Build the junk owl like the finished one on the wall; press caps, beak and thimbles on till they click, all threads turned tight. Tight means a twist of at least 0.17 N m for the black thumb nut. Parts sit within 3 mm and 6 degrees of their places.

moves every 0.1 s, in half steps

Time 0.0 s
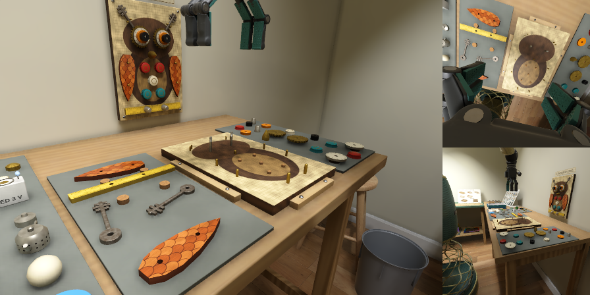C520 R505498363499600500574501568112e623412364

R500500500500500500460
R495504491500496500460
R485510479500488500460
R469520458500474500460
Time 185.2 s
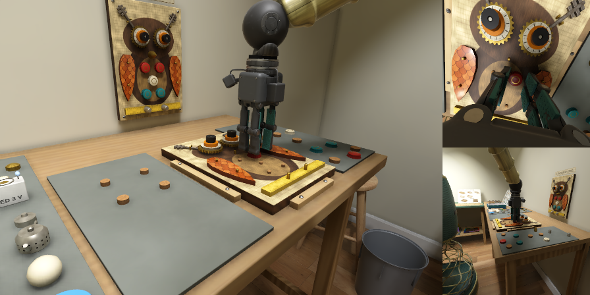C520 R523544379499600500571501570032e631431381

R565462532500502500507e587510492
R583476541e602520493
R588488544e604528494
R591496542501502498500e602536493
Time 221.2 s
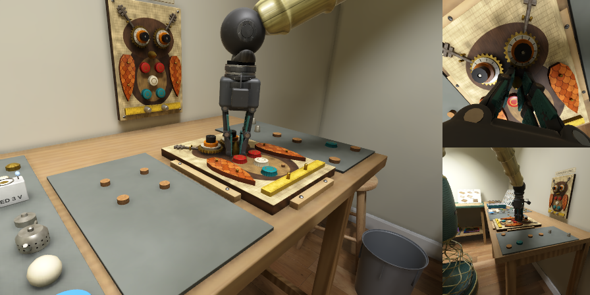C520 R512548381499600500600501500017e621437386

R498494499500500500510
R498494499500500500506e501504503
R501496498e501504503
Re499502502
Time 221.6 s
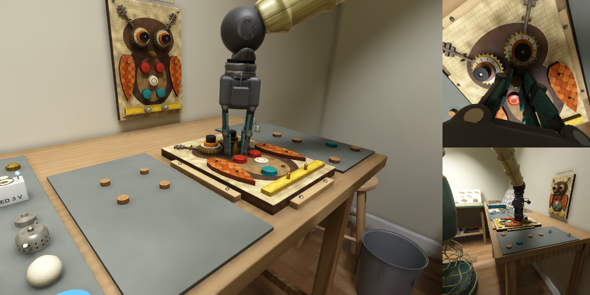C520 R512547381499600500600501499023e621437386

hold
hold
hold
R500480500
R500458500e514488491
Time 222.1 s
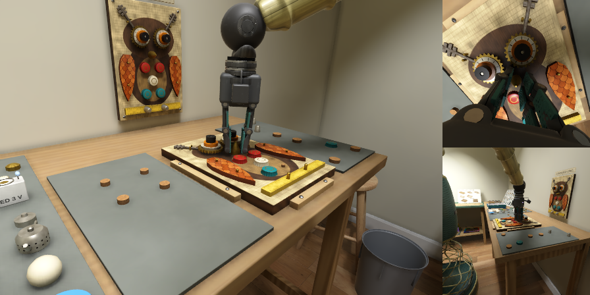C520 R512546381499600500600501500023e622436386

R506430502500498500500e529484488
R519416507501494498516e545484485
R551442522501482498500e573504495
R584480538500470500500e601530506
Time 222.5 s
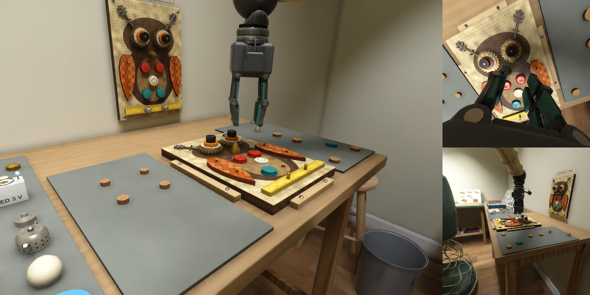C520 R518531384499600500600501506038e632434383

R600500546498464499500e614546511
R603502545498464499500e614552506
R600500542501464498500e611556501
R602500542501464498500e608562498
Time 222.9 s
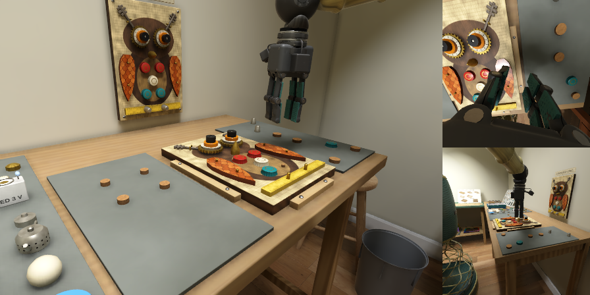C520 R542531395498600500593502536039e657446385

R601500544501464498500e606566493
R601502544501464498500e601570489
R601502544501464498500e598576485
R599500544501464498500e593584483
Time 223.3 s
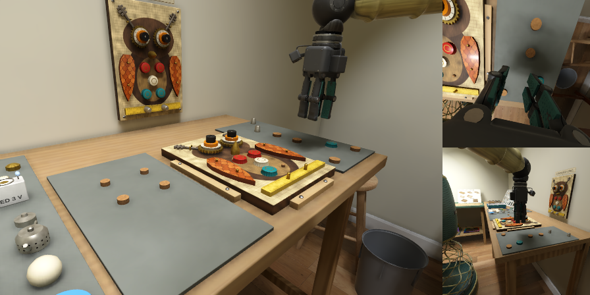C520 R565531405498600499580502560039e681462382

R595506542501464498500
R584514538501466498500e568594486
R553530523501474496500e543580495
R522542511501482496500e516548502
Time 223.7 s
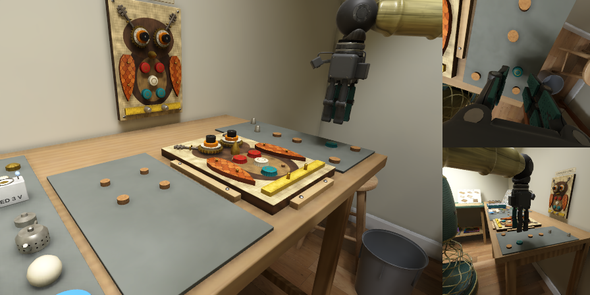C520 R580536411498600500565501576039e696482379

R504536501501488498500e503522503
R501522498501492498500e502506501
R501512498
R499506502500498500500
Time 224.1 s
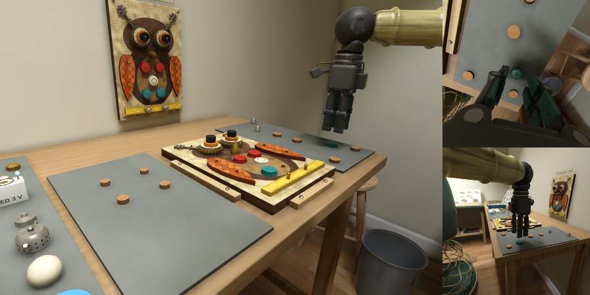C520 R580540411499600500561501579039e696485380

R499502502500498500500
R498500499
hold
hold
hold
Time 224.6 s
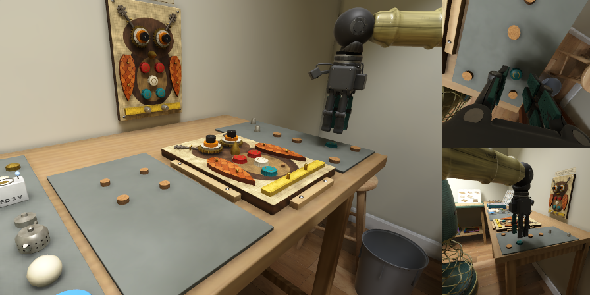C520 R580541412499600500560501580039e696484380

R499512497
R499528497
R499538497
R498540499
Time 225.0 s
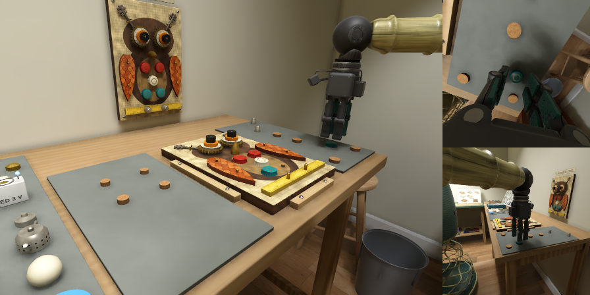C520 R580545411499600500560501580039e696485380

R500532500502500501500
R501520498
hold
hold
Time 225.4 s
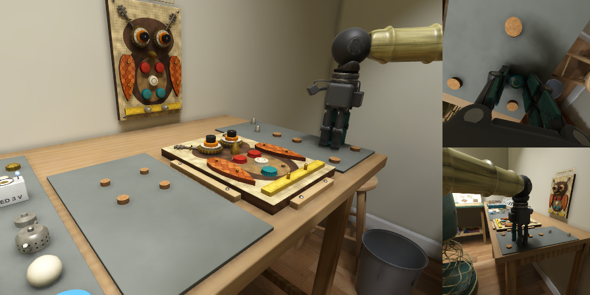C520 R580551411499600500560500580039e696487380

R498500499500500500475
hold
hold
hold
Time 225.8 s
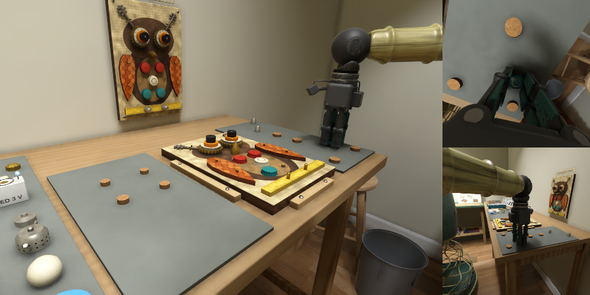C520 R580551411499600500561500580025e696487380

hold
hold
R499482497
R494462493
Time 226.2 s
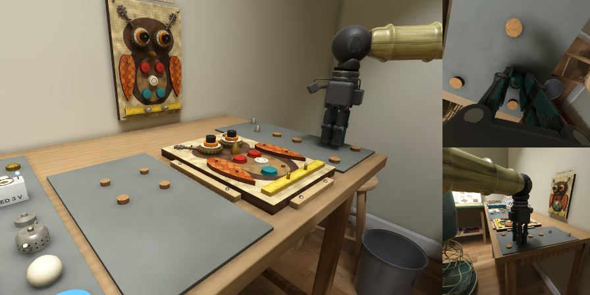C520 R580549411499600500561500580025e696487380

R471452469500498500500
R447454444e463446513
R431468430500496500500
R428482422
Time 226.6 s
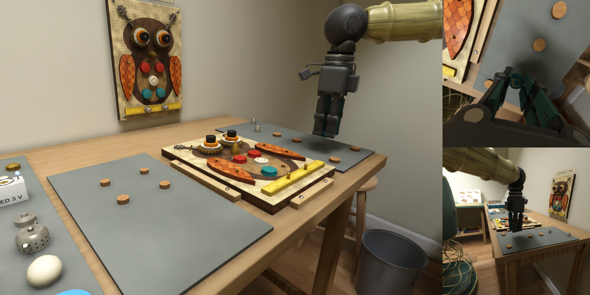C520 R568541399499600501559500581025e689476382

R426492421
R426498421499498502500e424436517
R424500420499496502500e421438516
R426500421497496501500e414442515
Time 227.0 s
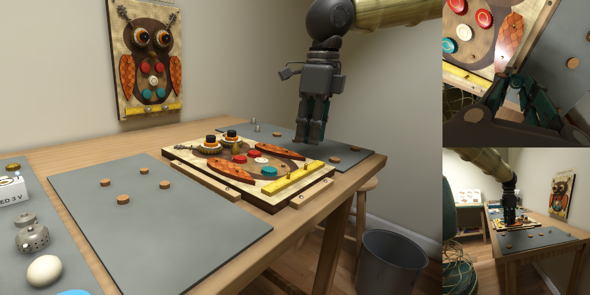C520 R552540382499600501557500582025e673460386

R427500424497496501500e411448512
R433504430e415454509
R447506444499498502500e431466507
R461508459e448478505
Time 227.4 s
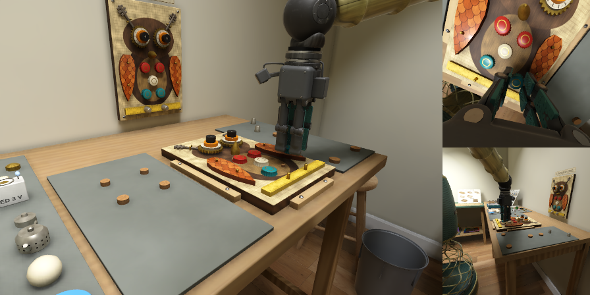C520 R539541368500600500555500583025e654449388

R476508473e466490504
R486508486
R492506493
R497504497
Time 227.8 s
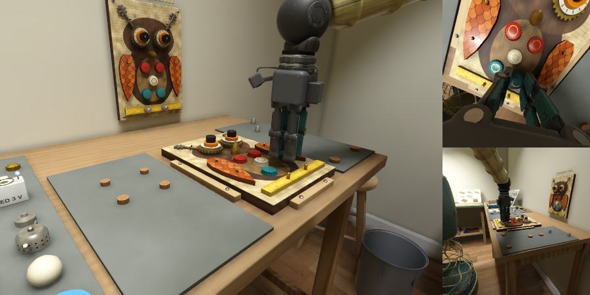C520 R536543365499600500555501583025e649448389

R499502497
hold
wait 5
R500506500
R499512502501498498500
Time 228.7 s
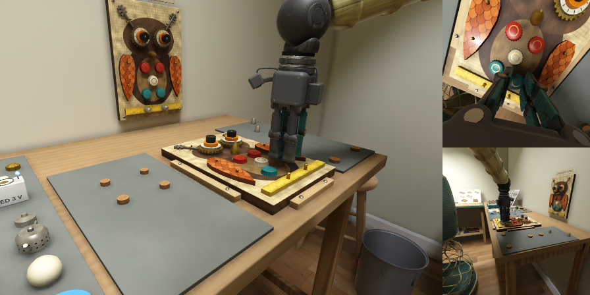C520 R536543365499600500555501583025e649448389

R499516502
R500514500500500500500
R501512498
R501512498
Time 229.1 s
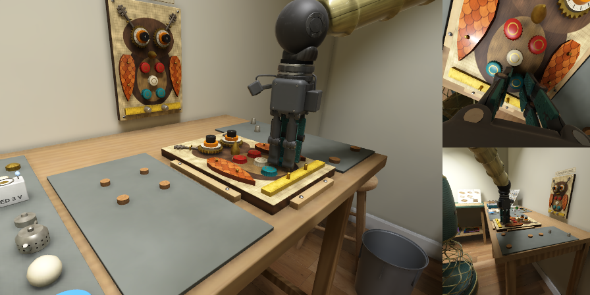C520 R536546366499600500555501584025e647448390

R500514500
R500516500
R500522500
R500528500e493514508
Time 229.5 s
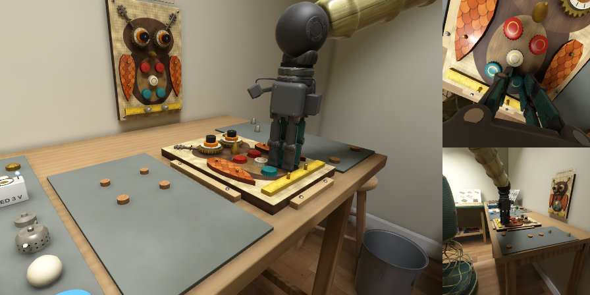C520 R536548365499600500555501583025e647448390

R500530500
hold
hold
R500520500
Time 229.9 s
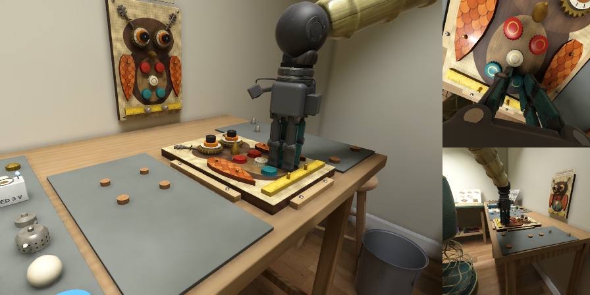C520 R536548365499600500555500583025e647449390

R500510500
R500502500
R500496500
hold
hold
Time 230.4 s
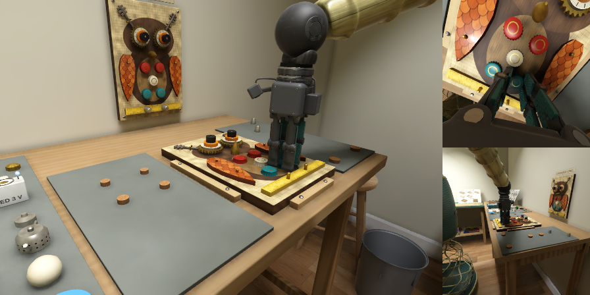C520 R536547365499600500555501583025e647449390

R500496500500500500510
R500496500500500500508
hold
hold
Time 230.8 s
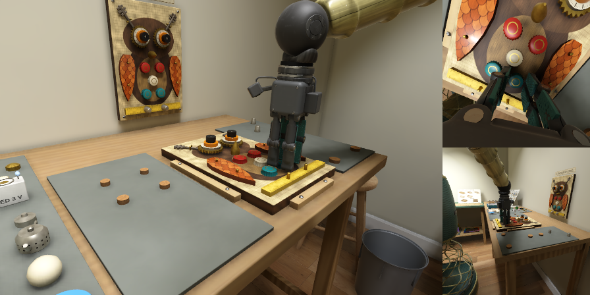C520 R536547366499600500555501583033e648449390

hold
hold
R500482500
R499464508e511494494
R496458542500498500500e519504497
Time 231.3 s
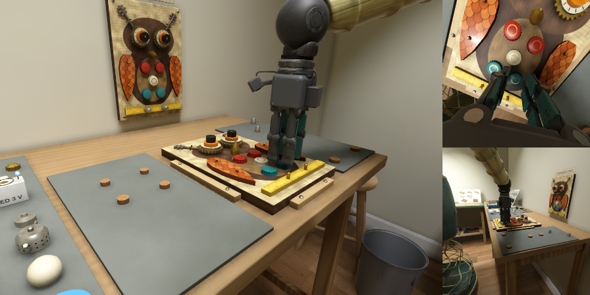C520 R536544366499600500555501583033e649448389

R495464578500496500493e522512500
R495476599500496500500e517518505
R495488604500496500500e510520508
R495496605503496499500e503520510
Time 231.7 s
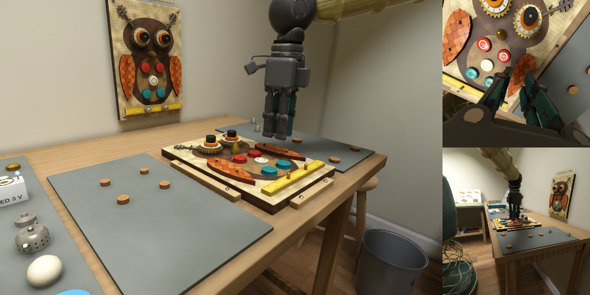C520 R535538383499600499553501585026e653451390

R494500607503496499500
R496500608503496499500
R494500607502494501500
R494502607e484518513
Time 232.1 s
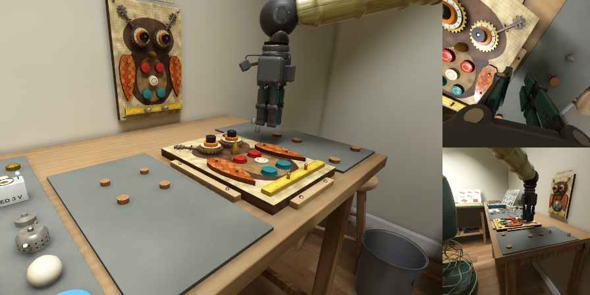C520 R534537410499600499549501587026e651455392

R494502607502496501500e479520515
R495504604503496499500e475516514
R495504595503496499500
R495506573
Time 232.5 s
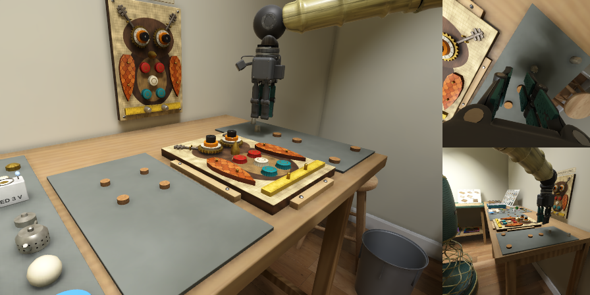C520 R533538432500600499547501588026e646458395

R496508552502498501500
R498510533
R498508521
R499506508
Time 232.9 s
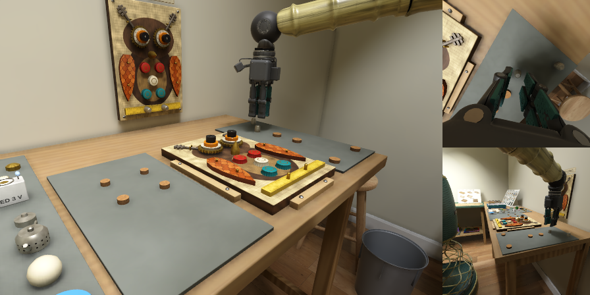C520 R533540441499600499546501589026e643459396

R499504502
R498502499
hold
hold
